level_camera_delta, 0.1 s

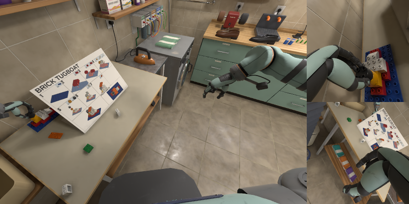R 257 377 347, 0 100 -1, -100 0 7, 32, tips 12 9 104, 13 69 105, 5 37 62. L -656 514 348, 4 100 2, 8 2 -100, 24, tips 13 -20 104, 18 -57 105, 3 -57 105. Base. Camera 1501, 0 77 64, 100 0 0

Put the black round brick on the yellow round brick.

R500500500500500500499t500499500i500499500m500500500 L501506500500500500485t504468488i499522492m501510497 B500500500
